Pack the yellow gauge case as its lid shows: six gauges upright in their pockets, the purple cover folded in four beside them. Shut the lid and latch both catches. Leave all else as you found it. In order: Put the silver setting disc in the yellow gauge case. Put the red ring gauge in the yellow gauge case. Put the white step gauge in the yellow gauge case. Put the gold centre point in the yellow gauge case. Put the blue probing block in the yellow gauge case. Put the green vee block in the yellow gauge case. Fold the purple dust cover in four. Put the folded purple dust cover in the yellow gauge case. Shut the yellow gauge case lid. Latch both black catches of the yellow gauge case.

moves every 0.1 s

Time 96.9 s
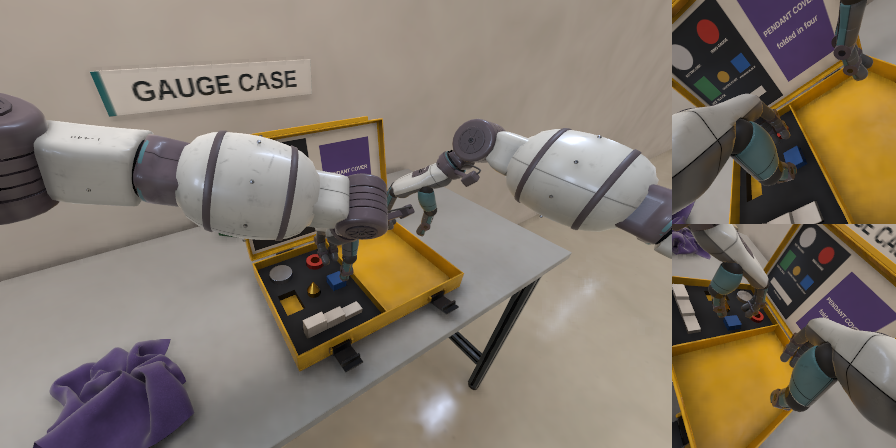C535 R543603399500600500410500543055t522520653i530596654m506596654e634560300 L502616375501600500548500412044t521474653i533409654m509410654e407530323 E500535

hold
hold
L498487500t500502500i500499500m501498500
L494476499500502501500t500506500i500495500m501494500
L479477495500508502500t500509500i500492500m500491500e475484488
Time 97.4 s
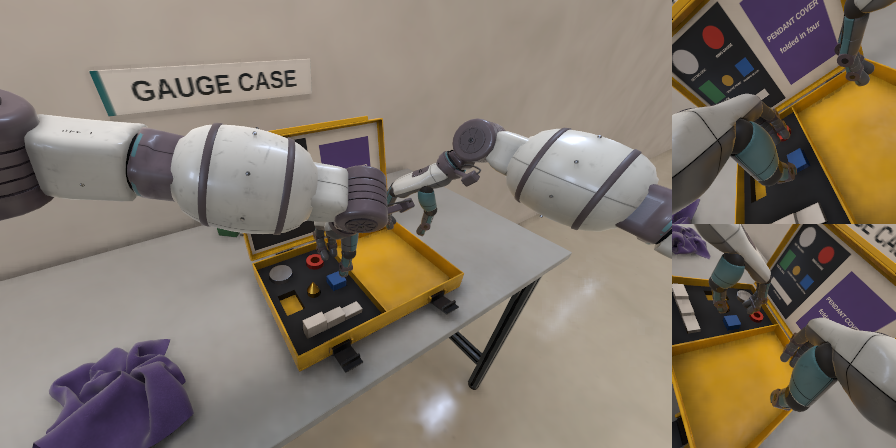C535 R543603399500600500410500543055t522520653i530596654m506596654e634559300 L501611375500600500548500412048t521476653i533408654m509407654e405527322 E500535

L464489491500515503500t500511500i500490500m500490500e460487480
L453498489500518504500t500511500i500489500m500489500e447491473
L451500489500519504500t500511500i500489500m500489500e448493470
L451501489500518504500t500509500i500491500m500491500
L453499489500518504500
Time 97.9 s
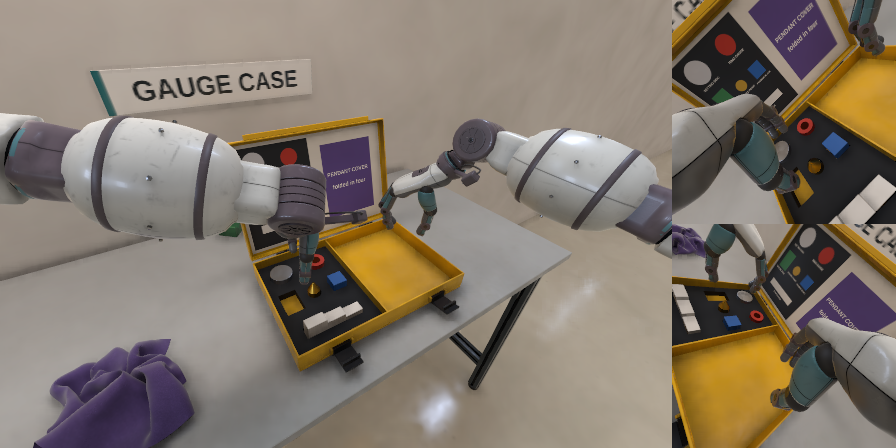C535 R543603399500600500410500543055t522520653i530596654m506596654e634560300 L480608370493600502520503402081t521493653i533391654m509391654e382523309 E500535

L453500488500518504500e450501461
L452500488500519505500e452500458
L452500489500519505500e453501455
L452501488500518504500e455504452
L452500489500518504500e458505450
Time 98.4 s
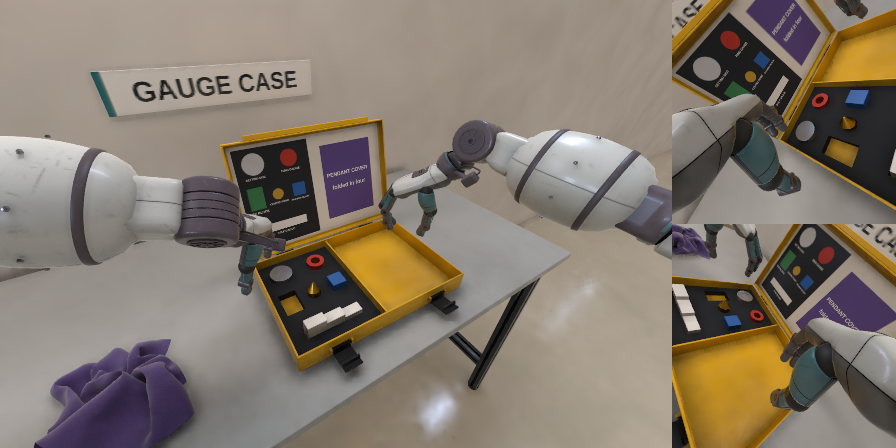C535 R544603399500600500410500543055t522520653i530596654m506596654e634560300 L455609365485599506487504401086t521495653i533389654m509389654e358524288 E500535

L453501488500518504500e460507448
L453500489499518504500e463508447
L453500489499518504500e467508447
L455501492500519504500e474507451
L459501496501519504500
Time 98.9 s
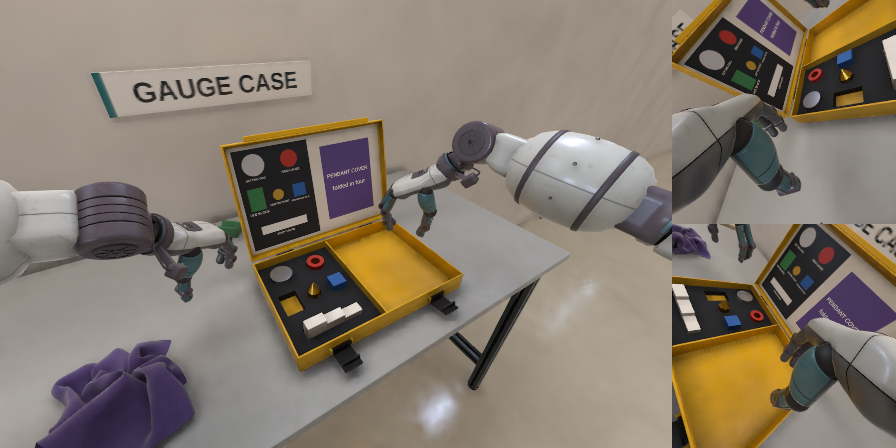C535 R544603399500600501410500543055t522520653i530596654m506596654e634560300 L431609360480597513455503411086t521495653i533389654m509389654e340527262 E500535

L465503502501518504500
L471501510501518503500e488513476
L478503518502519503500
L484504526503519502500
L492504534504519502500
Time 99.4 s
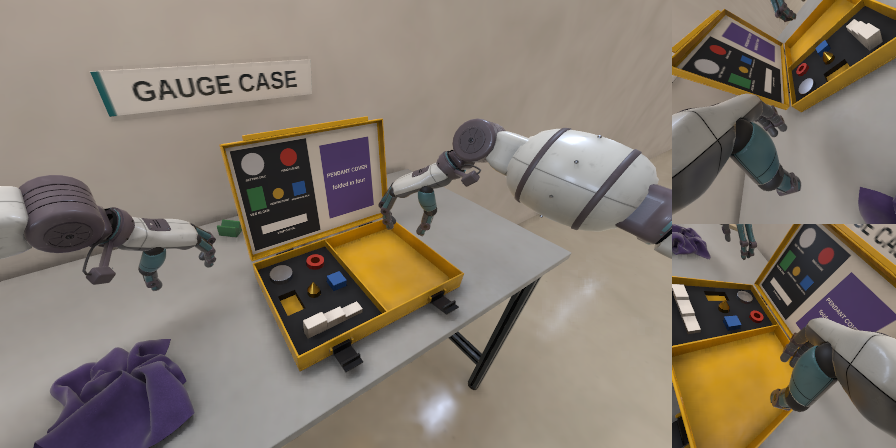C535 R544603399500600500410500543055t522520653i530596654m506596654e634560300 L418609366480595523429502430086t521495653i533389654m509389654e336532252 E500535

L497504539504518502500
L500504542504518502500
L501504542504519501500e514497530
L501504542505519501500
L500504543505519501500
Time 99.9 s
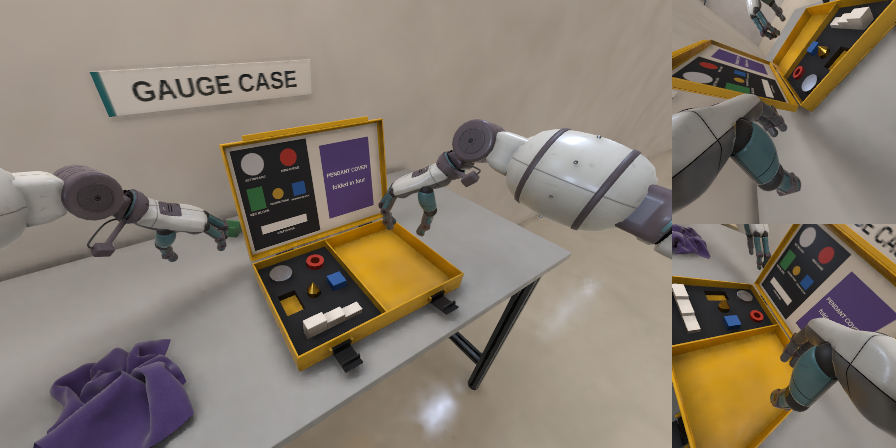C535 R543603399500600500410500543055t522520653i530596654m506596654e634560300 L417611387487593535410504457086t521495653i533389654m509389654e342531266 E500535

L500505542505519501500
L500504543505519501500e519518533
L500504543505519501500
L500504544505519501500
L500505543505519502500
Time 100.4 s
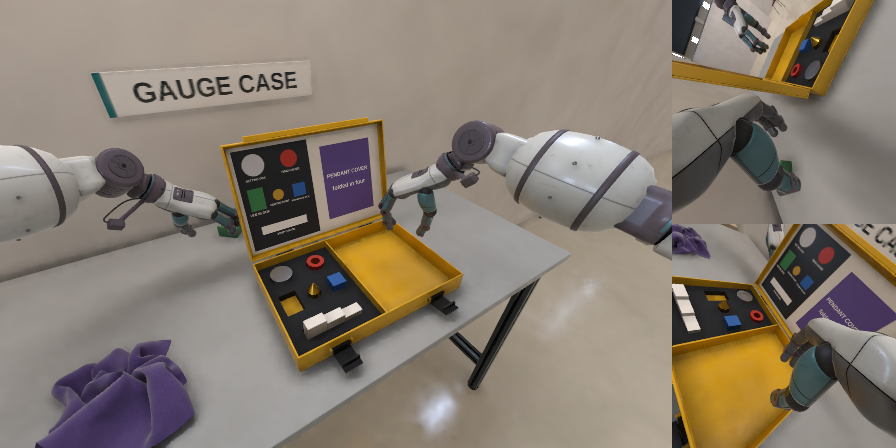C535 R543604399500600500410500543055t522520653i530596654m506596654e634560300 L417614409498590544401504489086t521495653i533389654m509389654e352542284 E500535

L500504544506518502500e532519538
L500504544506518502500e538516541
L500505542505517502500e543515541
L501502536504515501500e543512536
L500503527503511502500
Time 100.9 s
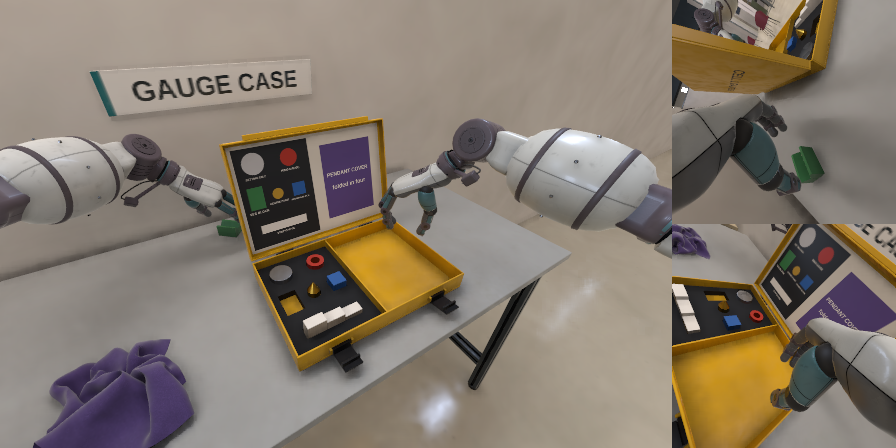C535 R543603399500600500410500543055t522520653i530596654m506596654e634559300 L418615430512586549402502520086t521495653i533389654m509389654e372550304 E500535

L500501515
L500500505501501501500
hold
hold
hold
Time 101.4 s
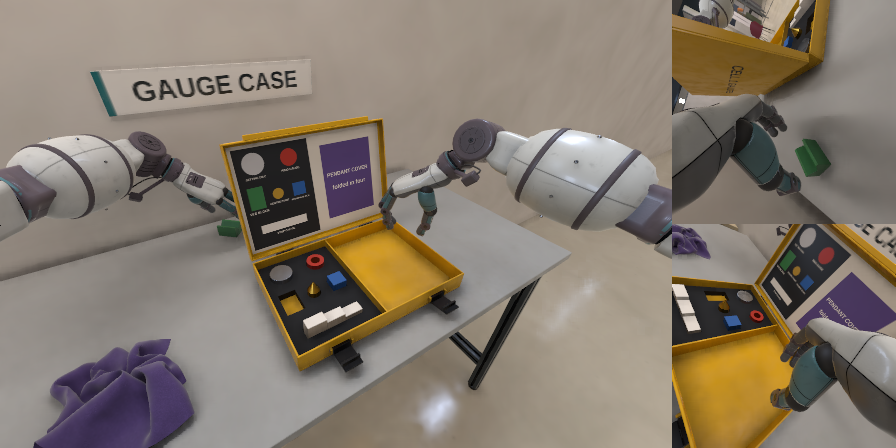C535 R544603399500600500410500543055t522520653i530596654m506596654e634560300 L418616434513585550403500525086t521495653i533389654m509389654e378552308 E500535

L498509502500496501500t501497500i500504500m500504500
L496518503500493501500t501495500i500505500m500505500
L496524502500494500500t500498500i500501500m500501500
L497523501t500491500i500504500m500504500
L499523500501499500500t500499500i500501500m500501500e501509499
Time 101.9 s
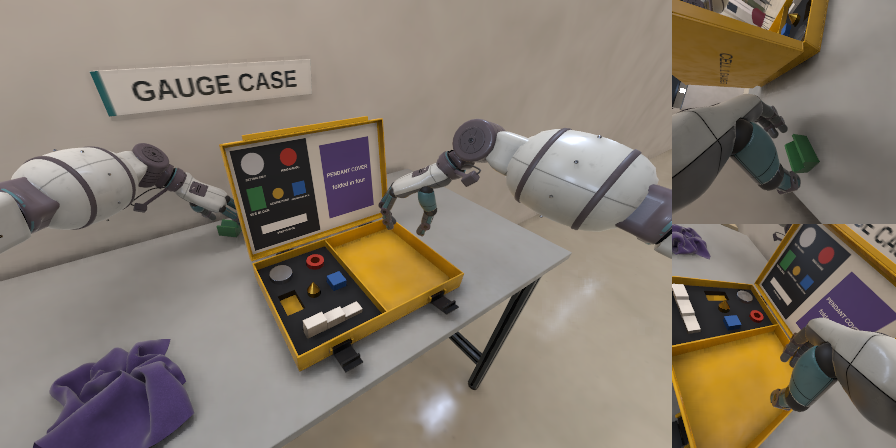C535 R544603399500600500410500543055t522520653i530596654m506596654e634560300 L417624435509586551402500518078t521491653i533393654m509392654e377556307 E500535

L500521500t500495500i500504500m500504500
L501512500t500503500i500499500m500499500
Lt500502500i500499500m500499500
Lm500499500
hold
hold
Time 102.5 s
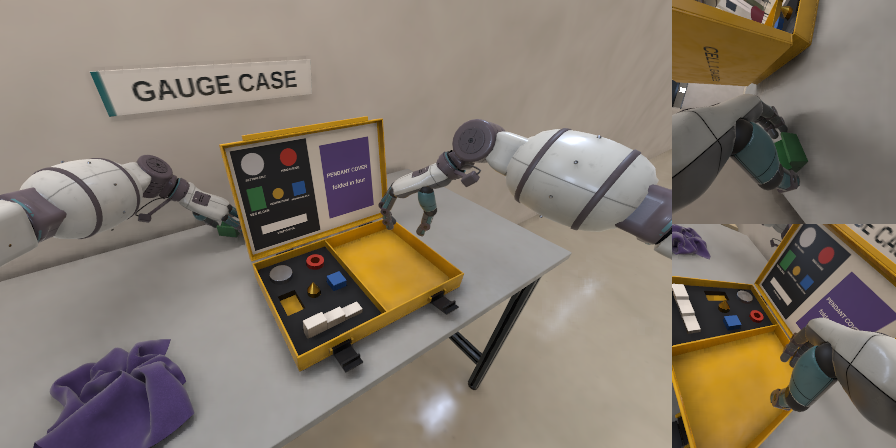C535 R543603399500600500410500543055t522520653i530596654m506596654e634560300 L417630435509585552402500517076t521490653i533394654m509394654e378558307 E500535

Lt500497500i500504500m500503500
Lt500494500i500507500m500507500
Lt500491500i500510500m500510500
Lt500489500i500511500m500511500
Li500505500m500505500
Lt500502500i501500500m500501500
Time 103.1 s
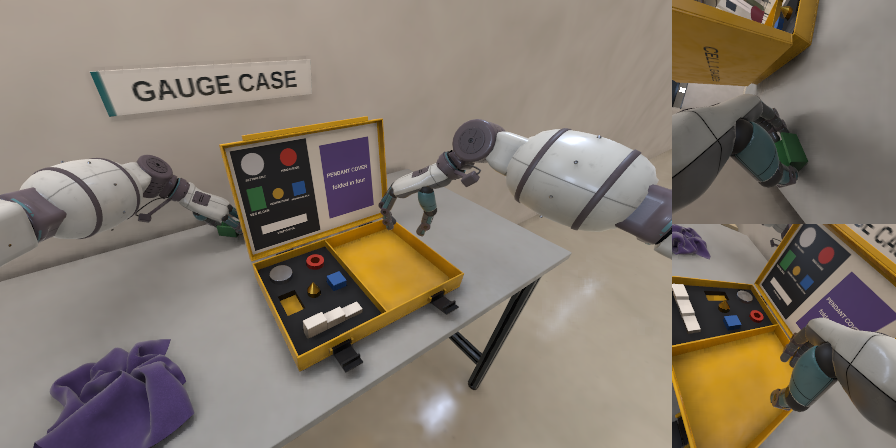C535 R543603399500600500410500543055t522520653i530596654m506596654e634560300 L417629435509585552402500517058t521482654i534404655m509404655e378558307 E500535

Lt500494499i500503500m500503499
Lt501486498i499507499m500507498
Lt501479497i499511499m499510498
hold
L500493500t502478496i499512498m499512497
L499479500i499512498
L499464500
L500454499m500511498e492476496
